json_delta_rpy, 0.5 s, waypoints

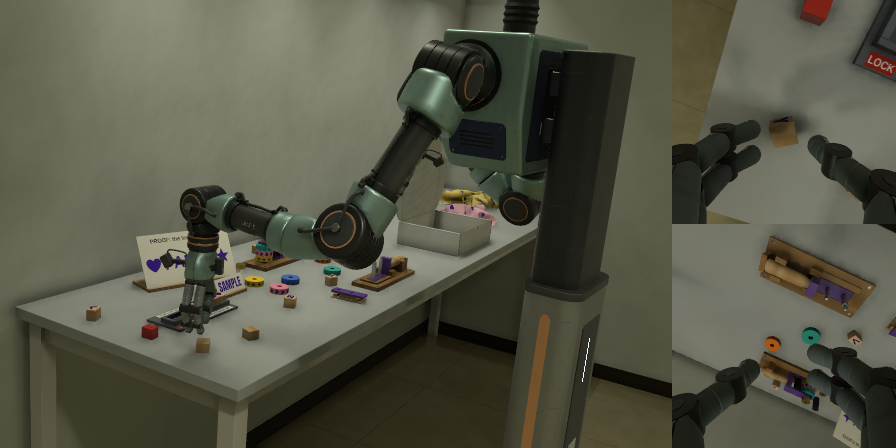R 461 -300 1021, 41 -7 -91, -44 86 -27, 38, tips 0 -28 146, 12 27 147, -12 27 147. L 464 405 821, 0 0 -100, 41 -91 0, 38, tips 0 28 146, 12 -27 146, -12 -27 146. Base. Camera -508 1377 1346, 55 -80 -22, -81 -58 8

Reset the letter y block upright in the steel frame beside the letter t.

{"right": {"position": {"x": 0.0, "y": 0.2, "z": 0.1}, "rotation": {"roll": 0.3, "pitch": 0.6, "yaw": 0.2}, "grip": 0.31, "thumb": {"thumb_x": 0.0, "thumb_y": 0.3, "thumb_z": -0.1}, "index": {"index_x": 0.0, "index_y": -0.3, "index_z": 0.3}, "middle": {"middle_x": 0.0, "middle_y": -0.3, "middle_z": 0.3}}, "left": {"position": {"x": 0.3, "y": 1.0, "z": -32.7}, "rotation": {"roll": 0.2, "pitch": -0.3, "yaw": -1.1}, "grip": 0.26, "thumb": {"thumb_x": 0.0, "thumb_y": -4.0, "thumb_z": 0.0}, "index": {"index_x": 0.0, "index_y": 4.0, "index_z": 0.0}, "middle": {"middle_x": 0.0, "middle_y": 3.0, "middle_z": 0.0}}, "base": {"forward": -0.2, "left": 0.1, "turn_left": 0.0}}
